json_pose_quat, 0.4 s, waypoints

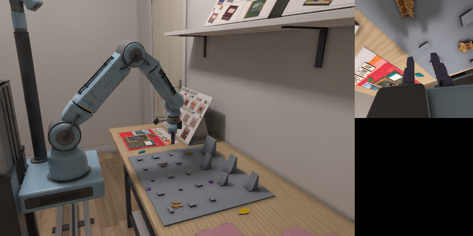R 552 95 83, -1 0 -100, -44 -90 0, 32. Base. Camera 114 -1023 541, 37 89 -28, 93 -38 0
{"arm": {"position": [0.552, 0.095, 0.083], "rotation": [0.002, 0.975, -0.224, -0.002], "gripper": 0.032}, "base": [0.000, 0.000, 0.000]}

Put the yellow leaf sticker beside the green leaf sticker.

{"arm": {"position": [0.561, -0.025, 0.082], "rotation": [0.002, 0.998, -0.058, -0.003], "gripper": 0.036}}
